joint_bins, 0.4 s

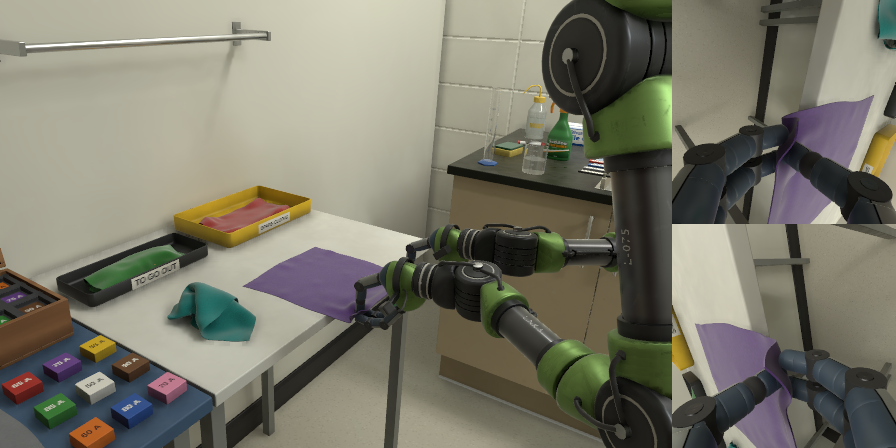R joints -44 -26 119 -80 -48 -95, 441 -81 20, 70 -1 -71, -71 9 -70, 0, tips 0 -6 141, 12 5 143, -12 5 143. L joints -37 -29 121 -80 -40 -95, 442 109 20, 71 -1 -71, 71 8 70, 0, tips 0 5 142, 12 -5 144, -12 -5 145. Torso joints 610. Base. Camera -14 890 549, 51 -77 -37, -83 -56 2

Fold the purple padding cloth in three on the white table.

136 134 139 162 127 93 0 128 128 128 128 128 128 128 128 128 135 135 139 171 124 82 0 128 128 128 128 128 128 128 128 128 128 128 128 128
